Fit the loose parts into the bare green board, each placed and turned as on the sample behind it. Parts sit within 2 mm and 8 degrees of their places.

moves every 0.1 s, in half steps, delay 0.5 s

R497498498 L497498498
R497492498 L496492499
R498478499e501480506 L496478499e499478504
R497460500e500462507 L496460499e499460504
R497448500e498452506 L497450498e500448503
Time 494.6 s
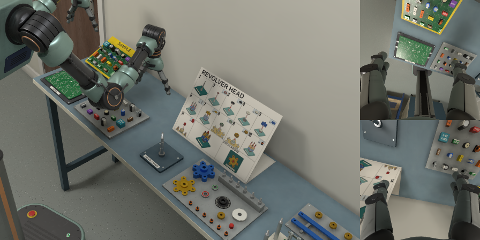C540 R489763618500600500413500549126t500425646i512574647m488574647e450730553 L406738696500600500587500451126t500575645i512426647m488426647e358707638

R494450498e499454504 L497452498e500452503
R497460498e498458503 L497460498e498456503
R498476499e498470503 L496476499e498470503
hold
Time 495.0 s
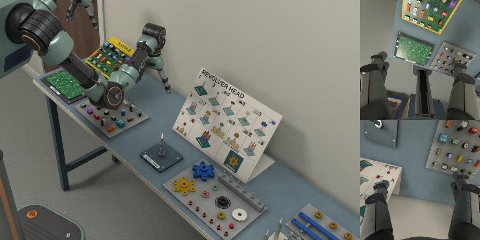C540 R489761618500600500413500550126t500425646i512574647m488574647e450729553 L406735696500600500587500451126t500575645i512426647m488426647e358706638

hold
hold
L498496499
hold
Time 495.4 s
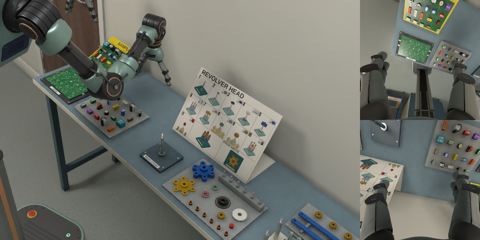C540 R489751618500600500413500550126t500425646i512574647m488574647e450719553 L406726696500600500587500451126t500575645i512426647m488426647e358696638

B500499497
B499497488
B497495476
B495492463
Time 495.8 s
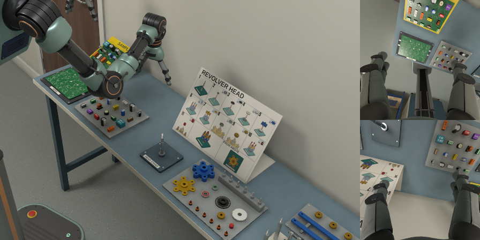C540 R489751618500600500413500549126t500425646i512574647m488574647e450718553 L406726696500600500587500451126t500575645i512426647m488426647e358695638

R500498493 L500496493 B494490452
B493487442
B492486434
B491484427
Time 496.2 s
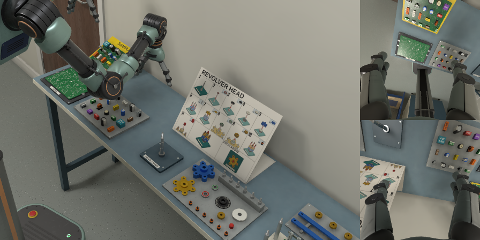C540 R491751613500600500415500552126t500425646i512574647m488574647e451718549 L411726694500600500585500448126t500575645i512426647m488426647e362695637

B490484422
B490483418
B490483419
B490483420
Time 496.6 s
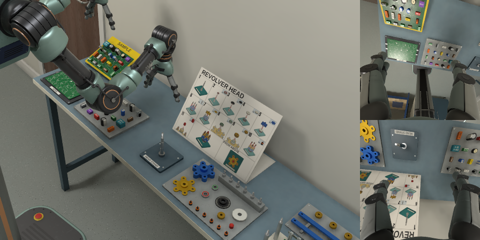C540 R502751584500600500424500565126t500425646i512574647m488574647e452718527 L436726677500600500576500435126t500575645i512426647m488426647e378695628

B490484424
B491485428
B492487435
B494489444
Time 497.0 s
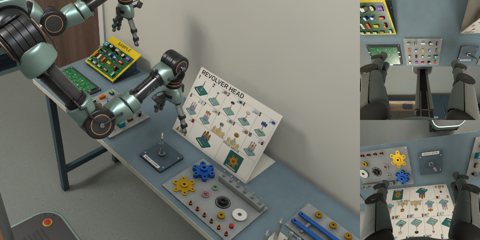C540 R509751546500600500439500579126t500425646i512574647m488574647e449718505 L463726650500600500561500421126t500575645i512426647m488426647e393695617

B495490454
B496492465
B497495477
B499498489
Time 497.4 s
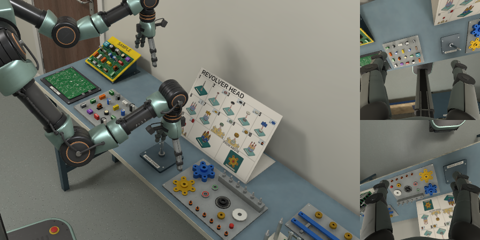C540 R507751505500600500457500590126t500425646i512574647m488574647e440718476 L484726616500600500543500410126t500575645i512426647m488426647e410695598

hold
hold
hold
hold
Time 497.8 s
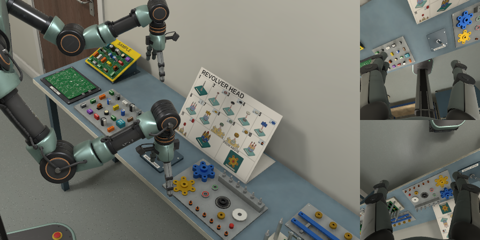C540 R503751482500600500469500595126t500425646i512574647m488574647e431718461 L493726595500600500531500405126t500575645i512426647m488426647e418695585

hold
hold
hold
hold
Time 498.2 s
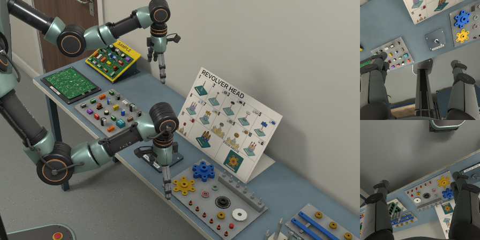C540 R502751481500600500470500595126t500425646i512574647m488574647e430718459 L494726594500600500530500405126t500575645i512426647m488426647e419695584

hold
L495500504t500492500i500508500m500508500
L494504505500502500500t500488500i500512500m500512500
L490514507500506500500t500489500i500511500m500511500
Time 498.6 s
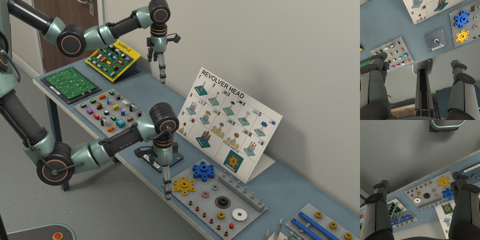C540 R502751480500600500470500595126t500425646i512574647m488574647e430718459 L494726594500600500530500405126t500575645i512426647m488426647e419695583

L486526512498510499500t500491500i500511500m500511500
L481540519498514499500t500493500i500511500m500511500
L476550522498518499500t500494500i500511500m500511500
L472558524498520499500t500494500i500511500m500511500
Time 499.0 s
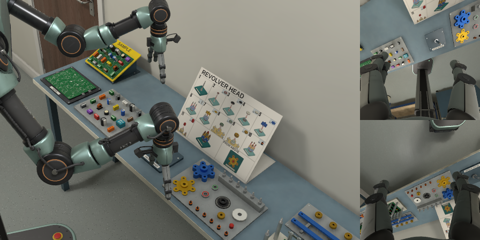C540 R502751480500600500470500595126t500425646i512574647m488574647e430718459 L494726594500600500530500405123t500571646i512431647m488431647e419695583

L469560525498520499500t500494500i500511500m500511500
L467560525498520499500t500493500i500511500m500511500
L467558525498520499500t500492500i500511500m500511500
L462558524500522497500t500491500i500512500m500512500
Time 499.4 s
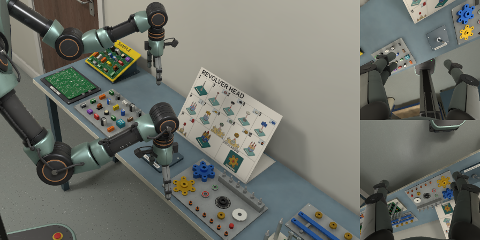C540 R502751480500600500470500595126t500425646i512574647m488574647e430718459 L491735597500600499521499402094t500558646i512447647m488447647e415701585

L462558524500522497500t500491500i500512500m500512500
L461554523501522498500t500491500i500512500m500512500
L460554520500522500500t500491500i500511500m500511500
L459554519500522500500t500489500i500506500m500506500
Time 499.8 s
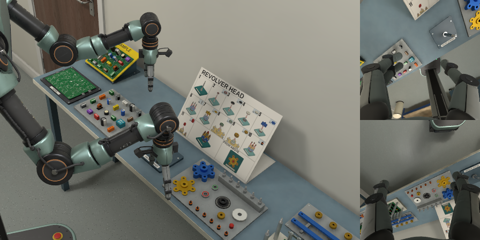C540 R502751480500600500470500595126t500425646i512574647m488574647e430718459 L486745602501600498509498400076t500551646i512458647m488458647e410706586

L458552516501522498500t500488500i500504500m500504500
L457552515501522498500t500488500
L456550512501522498500t500494498i500506498m500506498
L456548510501522498500t500496500i500501500m500501500
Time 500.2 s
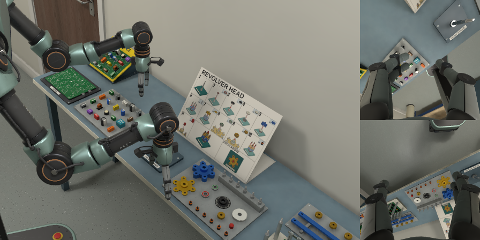C540 R502751480500600500470500595126t500425646i512574647m488574647e430718459 L478758606502600498492498400052t500541646i512472647m488472647e402714588

L455548507501522498500t500498500
L456544505503522500500
L455542504503522500500
L453542500503522500500i500499500m500499500
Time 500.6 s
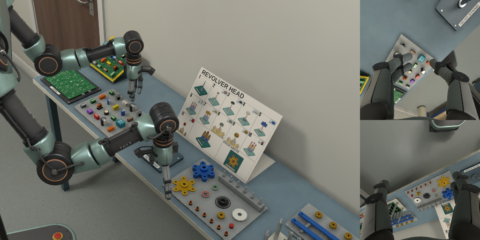C540 R502751480500600500470500595126t500425646i512574647m488574647e430718459 L470769609502600498477499403033t500527646i512477647m488477647e394720589

L453542500501522498500
L453538500503522500500
L451538499503524500500
L451536496503524500500
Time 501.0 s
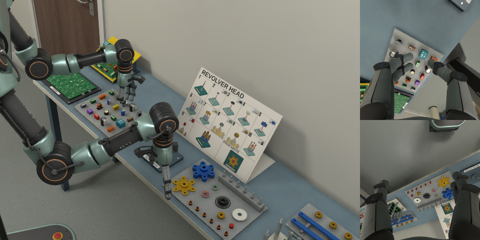C540 R502751480500600500470500595126t500425646i512574647m488574647e430718459 L462779611502600499462500408029t500524646i512478647m488478647e385725589

L450534498503524500500
L452530497503522500500
L452528497502522501500
L461522496502518501500
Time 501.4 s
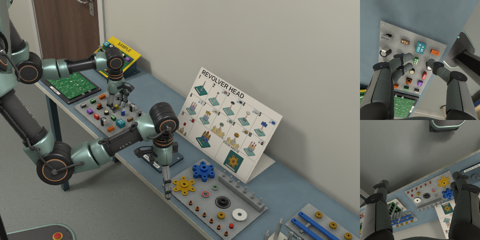C540 R502751480500600500470500595126t500425646i512574647m488574647e430718459 L452787611503600501447502415030t500524646i512477647m488477647e375728588

L470518497502514501500
L482510497501508498500
L490504500501504498500
L496500499500502500500
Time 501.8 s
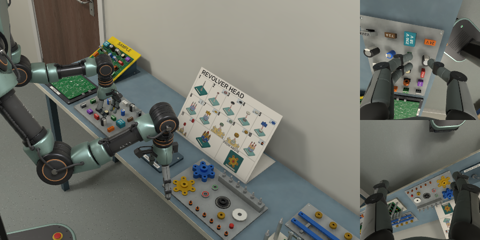C540 R502751480500600500470500595126t500425646i512574647m488574647e430718459 L443795610503600502434504425030t500524646i512477647m488477647e365730585

L497498500
hold
hold
hold
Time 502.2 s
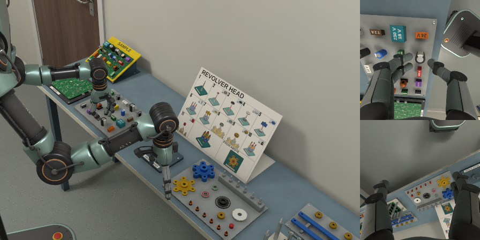C540 R502751480500600500470500595126t500425646i512574647m488574647e430718459 L437798609503600503427504431030t500524646i512477647m488477647e360731584

hold
L497498500
L496498499
hold
L497498500
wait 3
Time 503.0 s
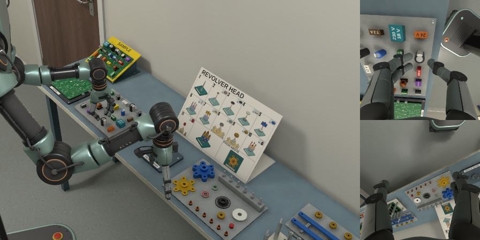C540 R502751480500600500470500595126t500425646i512574647m488574647e430718459 L437798609503600503427504432030t500524646i512477647m488477647e359731584

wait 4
L497508500
L496520502
L496526502
L497526500t500495500i500505500m500505500
L498518499t500494500
L497510500t500494500i500506500m500506500
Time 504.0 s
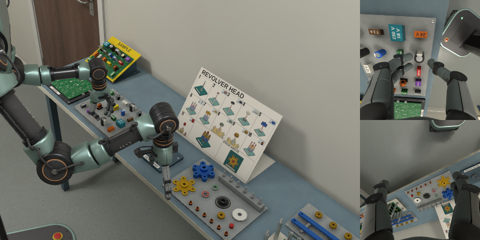C540 R502751480500600500470500595126t500425646i512574647m488574647e430718459 L437798609503600503427504432030t500524646i512477647m488477647e359731584

L499504502t500494500i500506500m500506500
Lt500494500i500506500m500506500
Lt500498499i500502499m500502499
Lt500495497i500504498m500504498
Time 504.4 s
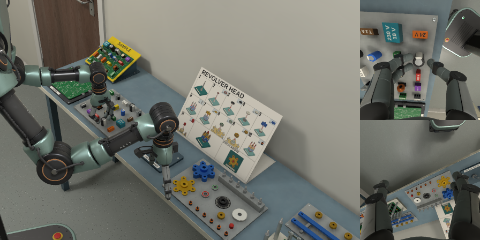C540 R502751480500600500470500595126t500425646i512574647m488574647e430718459 L437804609503600503427504432023t500521646i512480647m488480647e360731585

L497500500t500491496i500506497m500506497
L497492500
L496480502t500491497i500507498m500506498
L493460510
L488446523
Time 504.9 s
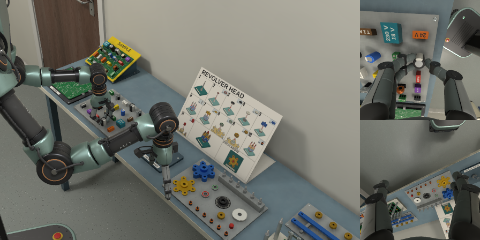C540 R502751480500600500470500595126t500425646i512574647m488574647e430718459 L437804610503600503427504432017t500518647i512483648m488483648e360731585

L476452549
L463470574
L452486599
L448496608499500502500
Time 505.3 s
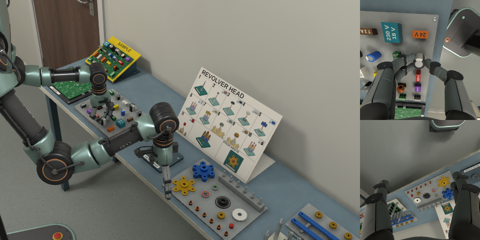C540 R502751480500600500470500595126t500425646i512574647m488574647e430718459 L437803610503600503427504432016t500517645i512484647m488484647e359731585

L446498614
L447498612
L445498611
L444500613
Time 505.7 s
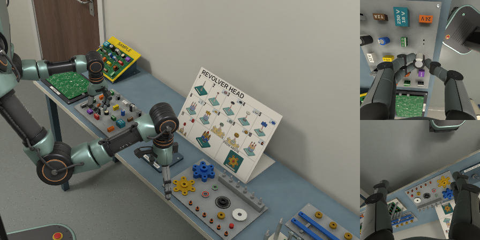C540 R502751480500600500470500595126t500425646i512574647m488574647e430718459 L432794619503600503427504432016t500517645i512484647m488484647e354731593

L446498610
L444498613
L444498613499500502500
L446500610
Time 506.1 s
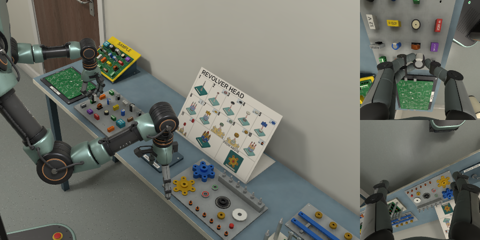C540 R502751481500600500470500595126t500425646i512574647m488574647e430718459 L422794641503600502427503432016t500517645i512484647m488484647e345727615

L451502600
L457508585
L470518560
L481528536
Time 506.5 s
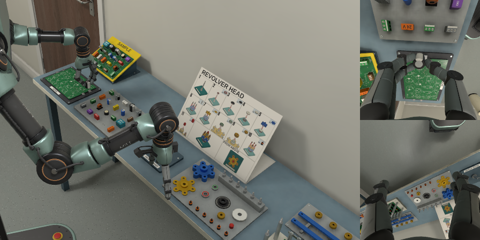C540 R502751481500600500470500595126t500425646i512574647m488574647e430718459 L411794665502600502427503432016t500517645i512484647m488484647e338716634

L492526511
L496514502
L500506497
hold
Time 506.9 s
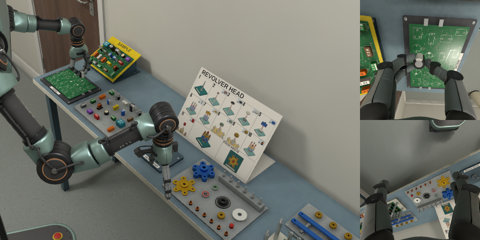C540 R502751481500600500470500595126t500425646i512574647m488574647e430718459 L400795686502600501427502432016t500517645i512484647m488484647e337708643

L497498498
hold
hold
hold
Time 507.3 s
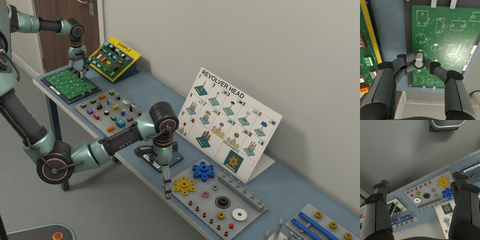C540 R502751481500600500470500595126t500425646i512574647m488574647e430718459 L398800691502600501427502432016t500517645i512484647m488484647e341710643

hold
hold
hold
L500504497500498500500
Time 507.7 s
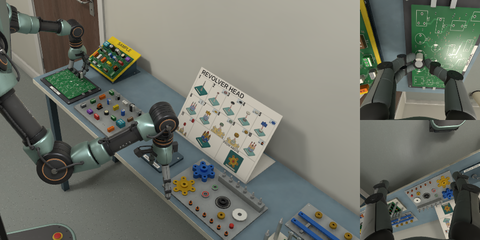C540 R502751481500600500470500595126t500425646i512574647m488574647e430718459 L398800691502600502427502432016t500517645i512484647m488484647e341710643

L501510496
L502510494500498500500
L502506497
hold
L499498502
L496498502
L494498501
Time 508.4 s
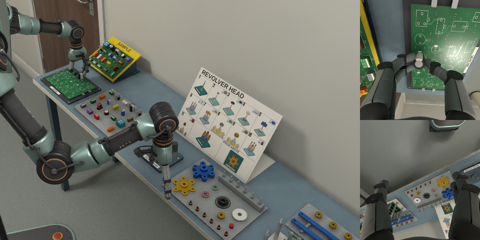C540 R502751481500600500470500595126t500425646i512574647m488574647e430718459 L398802691501600502428502431016t500517645i512484647m488484647e342710642

L495498496
L496498495
L498500496
L500502500
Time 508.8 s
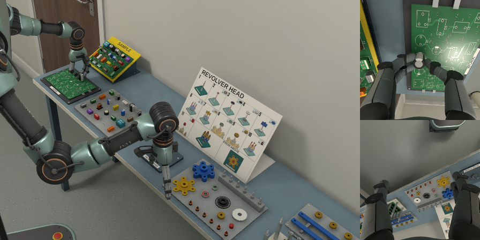C540 R502751481500600500470500595126t500425646i512574647m488574647e430718459 L399803691501600502428502431016t500517645i512484647m488484647e343711642

hold
hold
hold
hold
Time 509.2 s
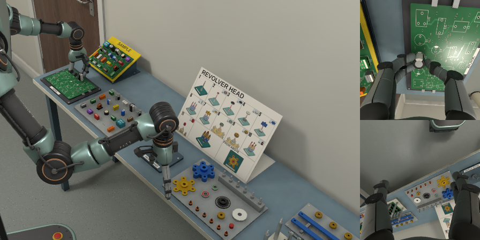C540 R502751481500600500470500595126t500425646i512574647m488574647e430718459 L398803691502600502428502431016t500517645i512484647m488484647e343711642

hold
L498498496
hold
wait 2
Lt500496499i500503499m500503499
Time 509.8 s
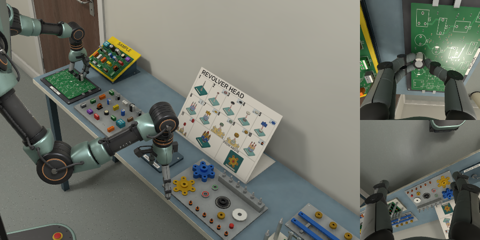C540 R502751481500600500470500595126t500425646i512574647m488574647e430718459 L398803691501600502428502431016t500517645i512484647m488484647e343711642

Lt500499500i500501500m500501500
Lt500501500i500498500m500498500
Lt500503500i500497500m500497500
Lt500504500i500496500m500496500
hold
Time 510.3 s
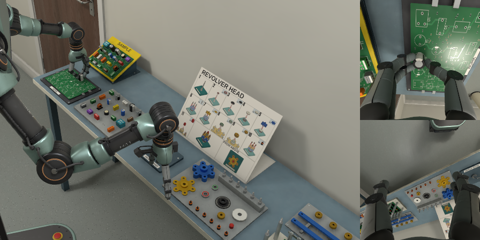C540 R502751481500600500470500595126t500425646i512574647m488574647e430718459 L398803691501600502428502431016t500517645i512484647m488484647e343711642

hold
hold
L500492497
L500486497
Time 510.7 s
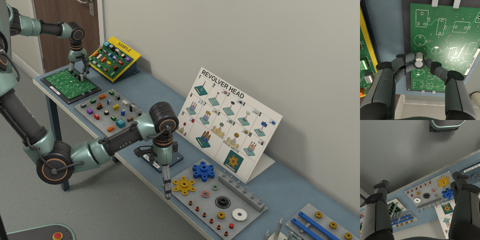C540 R502751481500600500470500595126t500425646i512574647m488574647e430718459 L398803690501600502428502431021t500520646i512481647m488481647e343711641

L500474497
L501462496500498500500
L507462483500492500500
L519476464500482500500
L536490437500472500500
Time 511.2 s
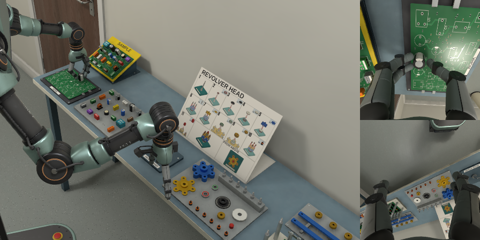C540 R502751481500600500470500595126t500425646i512574647m488574647e430718459 L398803690501600502428502431026t500522646i512479647m488479647e343711642

L554496413501460498500
L563498398501452498500
L566498390501448498500
L569496387500448500500
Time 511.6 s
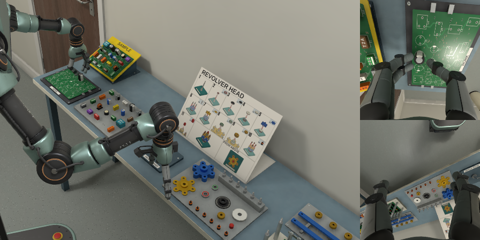C540 R502751481500600500470500595126t500425646i512574647m488574647e430718459 L400796688501600502431502428026t500522646i512479647m488479647e339709643

L569498387500448500500
L569498387500446500500
L568498388502448501500
L565498392503450500500
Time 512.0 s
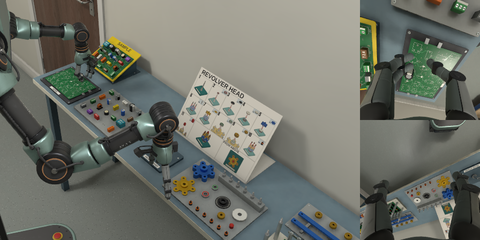C540 R502751481500600500470500595126t500425646i512574647m488574647e430718459 L409796673501600503450503413026t500522646i512479647m488479647e340715636

L561502401501454498500
L545508426500464500500
L527518453500478500500
L512522474500488500500
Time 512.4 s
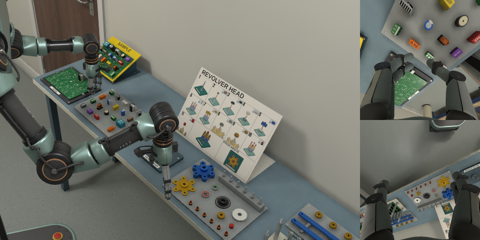C540 R502751481500600500470500595126t500425646i512574647m488574647e430718459 L424796650500600503485503401026t500522646i512479647m488479647e350725620

L502520491
L500510500
hold
hold
